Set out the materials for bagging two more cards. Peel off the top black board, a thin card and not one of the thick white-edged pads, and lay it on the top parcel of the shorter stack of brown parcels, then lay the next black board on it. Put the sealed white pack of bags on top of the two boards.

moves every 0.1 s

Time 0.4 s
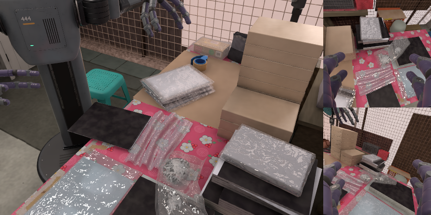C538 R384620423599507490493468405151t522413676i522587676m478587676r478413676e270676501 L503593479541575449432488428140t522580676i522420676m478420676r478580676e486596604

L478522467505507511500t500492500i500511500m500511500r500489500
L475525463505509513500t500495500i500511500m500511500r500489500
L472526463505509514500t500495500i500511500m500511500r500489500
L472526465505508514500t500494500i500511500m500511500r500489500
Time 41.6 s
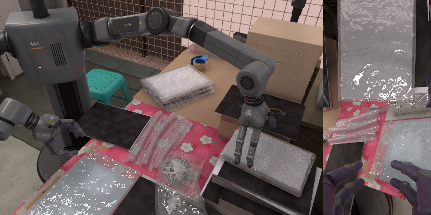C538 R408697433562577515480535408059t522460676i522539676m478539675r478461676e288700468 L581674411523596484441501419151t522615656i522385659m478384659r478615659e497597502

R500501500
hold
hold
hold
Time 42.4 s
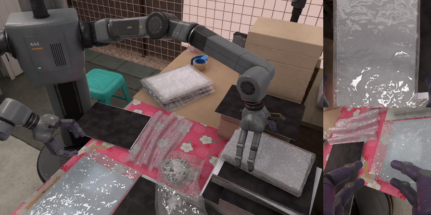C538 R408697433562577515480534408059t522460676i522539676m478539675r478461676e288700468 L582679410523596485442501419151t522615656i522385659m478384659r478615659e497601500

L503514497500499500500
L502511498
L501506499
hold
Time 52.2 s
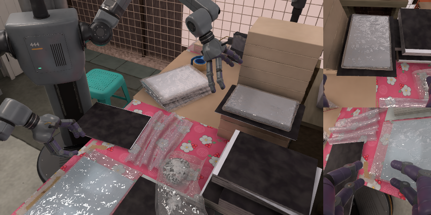C538 R408697433562577515480534408059t522460676i522539676m478539675r478461676e288701468 L567651485553579469451500413151t522614656i522384659m478383658r478616659e470565585

hold
hold
hold
hold
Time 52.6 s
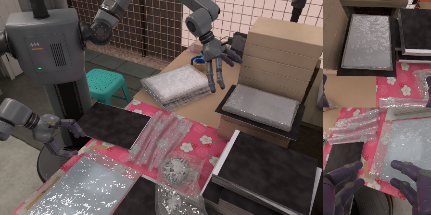C538 R408697433562577515480534408059t522460676i522539676m478539675r478461676e288701468 L567651485553579469451500413151t522614656i522384659m478383658r478616659e470565585

done
